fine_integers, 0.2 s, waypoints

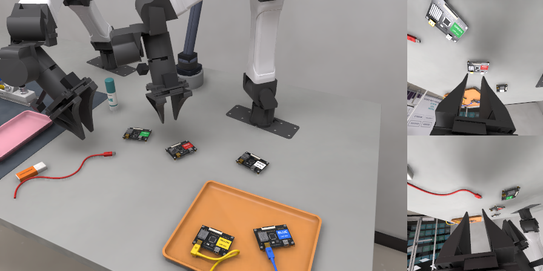R 427 24 68, -16 64 -75, -97 -26 -1, 30. L 283 155 80, 15 32 -94, -86 51 3, 30. Camera 781 602 531, -65 -45 -61, -57 82 0
42720,2357,6786,-20529,15759,7680,2957,28349,15529,8000,-13954,24643,2936,2962

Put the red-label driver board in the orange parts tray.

41732,3608,5423,-20956,15359,8055,2957,28450,16778,6348,-15335,23168,3187,2931
